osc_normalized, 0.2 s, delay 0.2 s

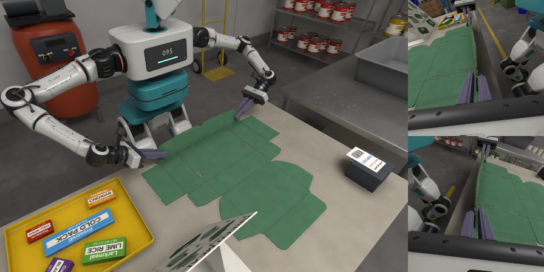R 362 -197 41, 4 87 -49, 99 2 12, 10. L 369 219 41, 1 -87 -49, -99 5 -12, 10. Base. Camera 999 -524 734, -58 49 -65, 64 76 1

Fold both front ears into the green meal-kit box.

[-0.001, -0.002, -0.004, -0.399, -0.004, -0.039, 0.84, -0.002, -0.006, 0.001, 0.380, -0.022, 0.045, 0.84, 0.000, 0.000, 0.000]
